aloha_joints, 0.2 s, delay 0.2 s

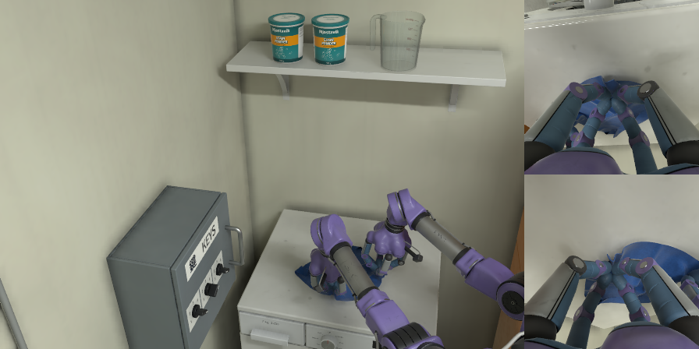R joints 46 -15 58 136 113 97, 764 -72 902, 20 10 -98, 55 81 19, 7, tips 0 -13 176, 12 1 175, 0 13 175, -11 0 174. L joints 47 -10 56 40 -113 -51, 771 98 899, 17 -19 -97, 11 98 -17, 6, tips 0 14 176, 12 -1 175, 0 -11 175, -10 1 174. Camera -308 838 2087, 77 -37 -51, -46 -88 -6
[0.828, -0.178, 0.982, 0.699, -1.979, -0.890, 0.03, 0.000, 0.014, 0.176, 0.012, -0.001, 0.175, 0.000, -0.011, 0.175, -0.010, 0.001, 0.174, 0.810, -0.265, 1.005, 2.369, 1.978, 1.686, 0.03, 0.000, -0.013, 0.176, 0.012, 0.001, 0.175, 0.000, 0.013, 0.175, -0.011, 0.000, 0.174]

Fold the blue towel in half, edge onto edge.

[0.842, -0.167, 1.067, 0.706, -1.958, -0.900, 0.00, 0.000, 0.010, 0.174, 0.008, 0.000, 0.172, 0.000, -0.007, 0.173, -0.007, 0.000, 0.173, 0.829, -0.236, 1.082, 2.437, 1.938, 1.693, 0.00, 0.000, -0.010, 0.174, 0.007, 0.000, 0.173, 0.000, 0.008, 0.173, -0.007, 0.000, 0.172]
